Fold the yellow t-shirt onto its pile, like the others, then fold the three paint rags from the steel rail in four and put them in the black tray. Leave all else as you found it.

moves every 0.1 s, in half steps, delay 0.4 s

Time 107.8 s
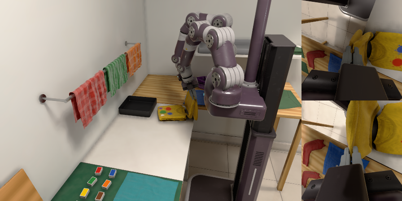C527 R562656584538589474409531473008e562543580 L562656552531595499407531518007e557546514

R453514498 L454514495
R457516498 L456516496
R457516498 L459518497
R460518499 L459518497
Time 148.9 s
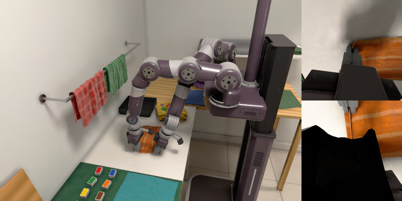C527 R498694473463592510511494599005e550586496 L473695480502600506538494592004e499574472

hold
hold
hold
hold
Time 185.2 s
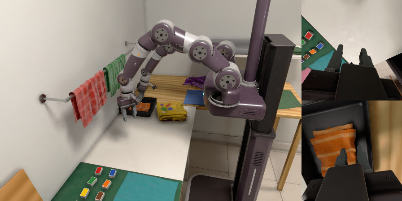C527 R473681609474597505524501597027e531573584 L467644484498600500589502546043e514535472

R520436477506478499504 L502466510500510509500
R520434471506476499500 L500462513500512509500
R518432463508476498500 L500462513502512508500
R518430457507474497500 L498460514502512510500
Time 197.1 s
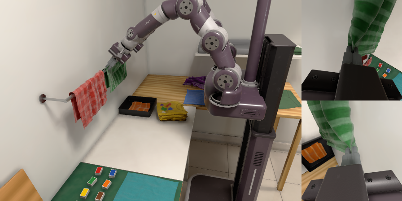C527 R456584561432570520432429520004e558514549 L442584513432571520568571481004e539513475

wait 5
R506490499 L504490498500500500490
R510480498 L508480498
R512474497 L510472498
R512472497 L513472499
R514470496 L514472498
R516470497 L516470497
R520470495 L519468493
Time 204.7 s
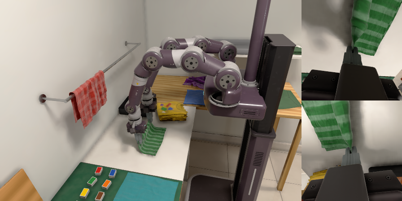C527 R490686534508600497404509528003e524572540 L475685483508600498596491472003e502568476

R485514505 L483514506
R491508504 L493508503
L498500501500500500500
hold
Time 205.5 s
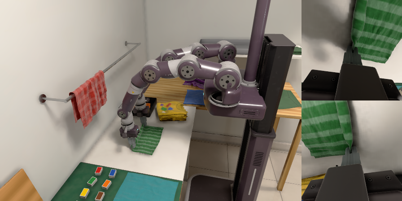C527 R481693536510599497404511528003e523584541 L467693485510599498595490472003e500579477

R491498504502500504500 L491500504500500504500
R489498505500500504500 L487498506502500504500
R487498506501500506500 L486496504502500504500
R485498507503500507500 L485496505502500508500
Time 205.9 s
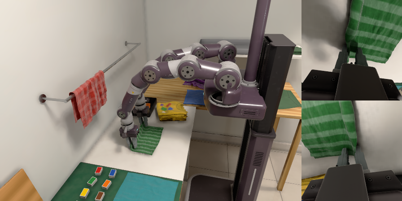C527 R481693536510599497404510528026e523586541 L466693485510599498595490472026e500580477

R485496505503500507503 L485494505502500510503
R488490503502500508500 L487488506502500510500
R491480504502502510500 L489482505502498508500
R505472502499510507500 L497474508503490505500
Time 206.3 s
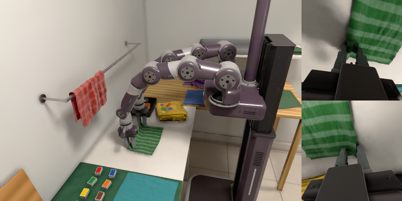C527 R478693537506600498404507528026e523586542 L463693486507600498596493472026e500580477

R516464497495518504500 L504466509501482502500
R522462496495524503500 L506462513500478500500
R526462495495524503500 L507462515500476500500
R526464495495524503500 L509464516500474500500
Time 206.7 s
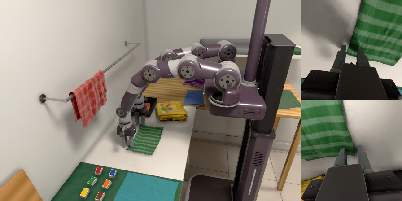C527 R475691538500600500404500529029e523581542 L460691487501600500596499473029e501577477

R526466495495526503500 L510468517500474500500
R526474495493528503500 L509476520499474498500
R526482495493528503500 L510482522499472498500
R526490495495528503500 L513490525498472501500
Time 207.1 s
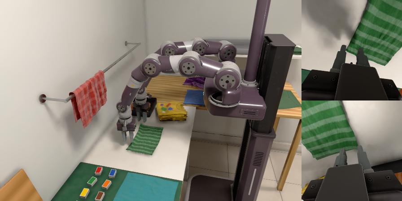C527 R479683537497600496411499545029e524569542 L461683490500600500599500490029e502569479

R523496494495528504500 L513496525499470503500
R525500493496528506500 L513498527500470500500
R524498491496528506500 L513500529500470500500
R524498491496528506500 L516500530498470501500
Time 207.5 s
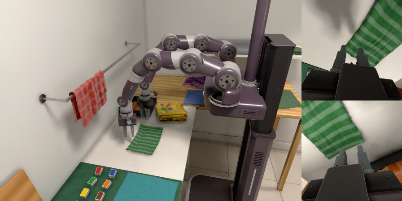C527 R485678536493599492422500563029e526561543 L463679495500600500599500510029e504566482

R525500493496528506500 L518500534498470501500
R526500495496528506500 L519498536501470502500
R526500495496528506500 L519500537501470502500
R525500493496528506500 L518500538500470500500
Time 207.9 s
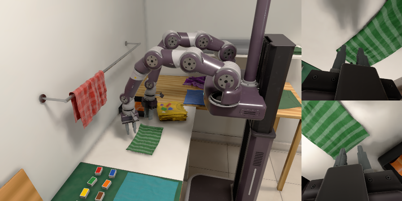C527 R489678534487599491437499578029e527558541 L465679501500600499595501533029e505566486

R525502493496528506503 L518502540500468500503
R526504495496528506500 L521502541499470503500
R528506494496528506500 L521504541499470503500
R528506494496528506500 L522504543500470500500
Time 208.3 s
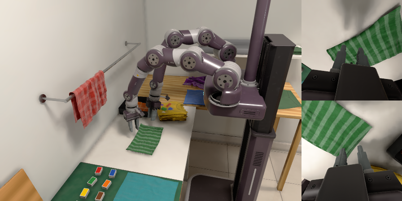C527 R494679532480598492455498589029e533558540 L469679508499600499585501553029e508566491

R526508495496526506500 L523506545500472500500
R523508494496526506500 L521508545500472500500
R522508494495526504500 L520508544501472502500
R519508493497524503500 L522508543501474502500
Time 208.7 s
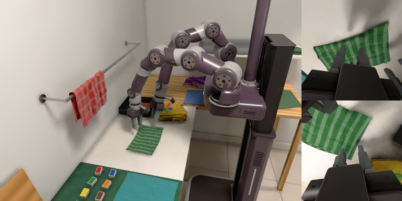C527 R499680531474596494475499597032e543561538 L473680517498600498570503571032e511568498

R519510493498524505500 L524510544500476500500
R519510493498524505500 L522510543500476500500
R517508494498520505500e531520497 L518510540499478503500e507514515
R512504497497512503500 L512504525501486502500
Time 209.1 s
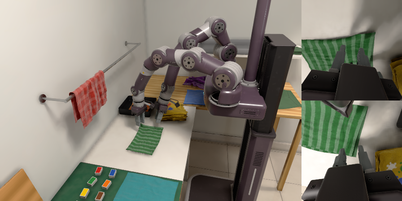C527 R503681530469595497494502600032e550564537 L477682527498600498554503584032e514571504

hold
hold
hold
L502498499
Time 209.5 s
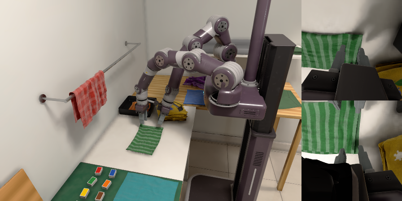C527 R507684529466594500510503599032e557567536 L481685536498600497539504592032e517575509

R502500499
R499502498500500500497 L500500500500500500497
R497504497 L496504502498498501497
R496510495498502501500 L493510503
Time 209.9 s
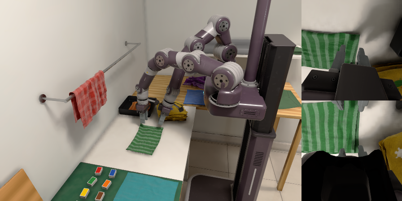C527 R507684529465594500511504599032e557567536 L481685536499600497538503592032e517574509

R493516494 L491516504500496500500
R493522494498504501500 L491520504500496500500
R493524494496504500500 L492524506498496501500
R496524495 L495526504498496501500
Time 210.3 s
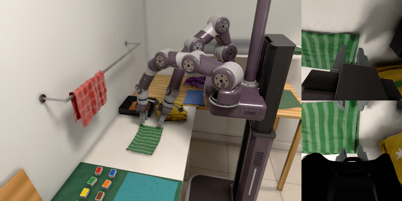C527 R506685528465594500511504599029e556569536 L481685537498600496537504593029e517577509

R499524498498502501500 L498526501
R502522499 L502524499501498502500
R504518498 L502518499
R502510499 L502512499
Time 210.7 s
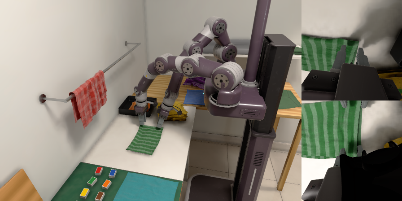C527 R504690527465594499514507599029e554574535 L478690538499600495534505594029e516585509

R502504499
hold
R502504499500500500494 L501502497500500500494
hold
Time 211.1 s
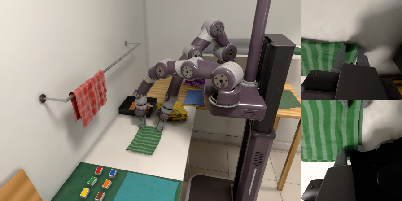C527 R504694527465594499515507599029e555578535 L478695538498600495533505594029e517589509

L502500499
hold
R500504500498500501494 L502500499498500501494
hold
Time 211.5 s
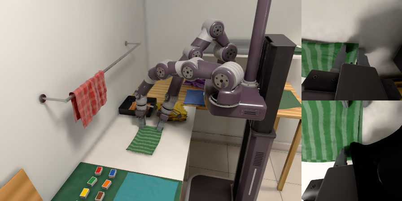C527 R504694527465594499515506599023e555578535 L478695538498600496533505594023e517589509

R502502499
hold
R502502499499500498494 L501500497499500498495
hold
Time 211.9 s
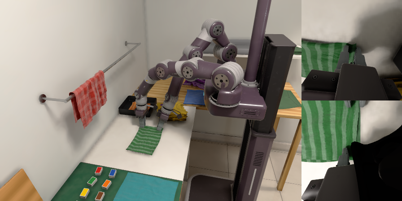C527 R504694527465594499515507599017e555579535 L478695538498600495533505594017e517589509

hold
hold
R502502499500498500494 L502500499501500502494
R502502499500498500494 L502500499501500502494
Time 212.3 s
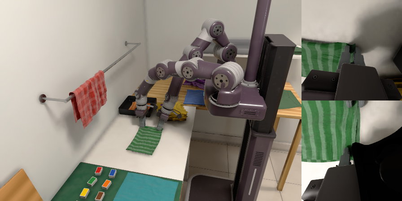C527 R504694527465594499515507599012e554578535 L478695538498600495533506594013e517590509

hold
hold
hold
hold
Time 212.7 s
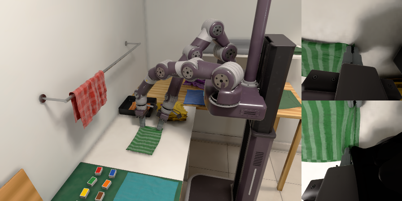C527 R504694527465594498514507599006e554578536 L478695538498600495533505594005e517589509

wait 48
R500494496 L500492496
R499486494 L498484492
R498480492503500501495 L498478490500500500495
R500476491 L498474490
R500474491 L500474491
